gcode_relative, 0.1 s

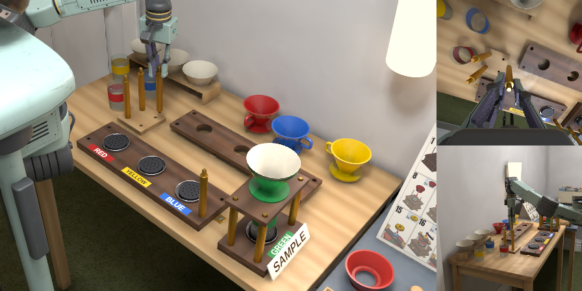R 662 103 192, 0 0 -100, 35 -94 0, 16. Base. Camera -180 -765 906, 62 48 -62, 65 -76 6

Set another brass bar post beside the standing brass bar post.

G91 G1 X-6.7 Y-19.2 Z0.8 A0.1 B-0.1 C3.9 S8.3
